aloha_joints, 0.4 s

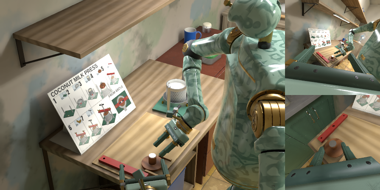R joints 53 50 -120 121 -8 -71 -56, 333 -162 85, 71 28 -64, 37 -93 0, 55. L joints 3 51 -3 107 -69 79 -98, 380 225 343, 16 -98 -7, -99 -16 5, 110. Torso joints 505. Base. Camera 322 1128 1175, 5 -84 -54, -100 -5 -2
[0.049, 0.890, -0.058, 1.865, -1.202, 1.374, -1.706, 1.00, 0.928, 0.866, -2.093, 2.117, -0.138, -1.242, -0.983, 0.50, 0.505, 0.000, 0.000, 0.000]

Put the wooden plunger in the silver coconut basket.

[0.047, 0.889, -0.059, 1.864, -1.202, 1.375, -1.708, 1.00, 0.916, 0.787, -2.084, 1.975, -0.158, -1.174, -0.952, 0.50, 0.506, 0.000, 0.000, 0.000]
